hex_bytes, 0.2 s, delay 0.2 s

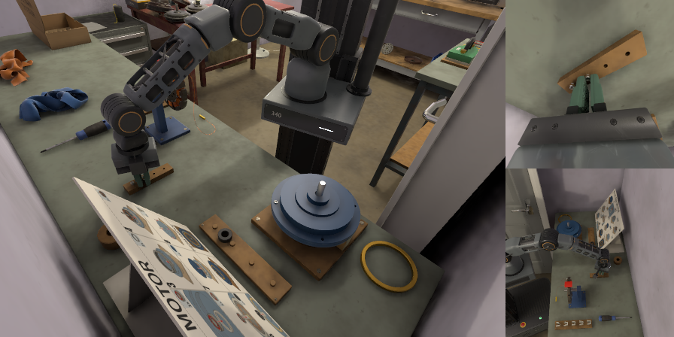R -253 514 500, 0 100 0, 93 0 36, 7. Base. Camera 547, 4 68 73, 100 -5 0

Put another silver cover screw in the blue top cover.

71C8C46D77FD801838FFF800800800
